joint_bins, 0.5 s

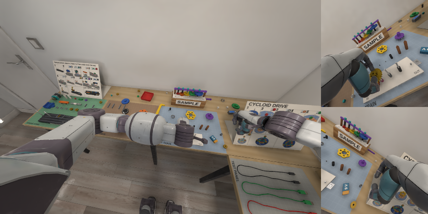R joints 77 86 -92 130 37 -51 65, 503 -382 150, 0 0 -100, 100 0 0, 10, tips 24 37 133, 26 80 135, 9 54 93. L joints 60 26 -89 125 11 -100 90, 463 -73 78, 5 1 -100, -100 0 -5, 10, tips 24 -37 133, 26 -78 135, 9 -55 79. Torso joints 554. Base. Head 9 50. Camera 124 11 710, 64 10 -76, 15 -99 0

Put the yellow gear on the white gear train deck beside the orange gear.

128 128 128 128 128 128 128 21 128 128 128 128 128 128 128 128 128 125 131 117 119 119 147 126 0 128 128 128 128 128 128 128 128 128 128 128 128 128 128 128
